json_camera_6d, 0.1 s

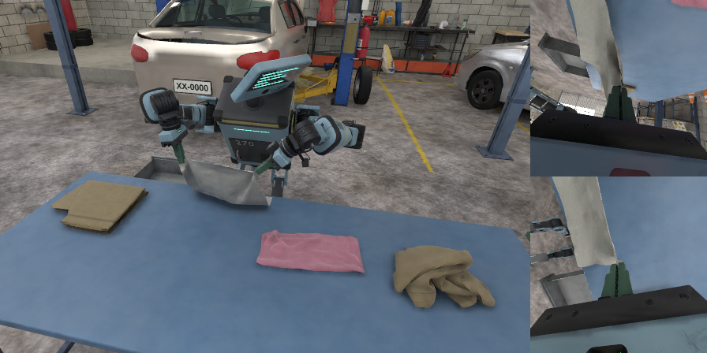R -296 -61 1141, 15 86 48, -20 50 -84, 2. L -18 -23 1099, -71 51 48, -18 53 -83, 2. Base. Camera 1588, 2 -86 -51
{"right": {"position": [-0.296, -0.061, 1.141], "rotation": [0.967, -0.031, -0.254, -0.205, 0.501, -0.841], "gripper": 0.002}, "left": {"position": [-0.018, -0.023, 1.099], "rotation": [0.681, 0.677, 0.279, -0.183, 0.525, -0.831], "gripper": 0.002}, "base": [0.000, 0.000, 0.000]}

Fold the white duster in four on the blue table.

{"right": {"position": [-0.301, -0.042, 1.125], "rotation": [0.968, -0.032, -0.249, -0.204, 0.477, -0.855], "gripper": 0.000}, "left": {"position": [-0.022, -0.004, 1.082], "rotation": [0.682, 0.678, 0.273, -0.173, 0.513, -0.841], "gripper": 0.000}, "base": [0.000, 0.000, 0.000]}
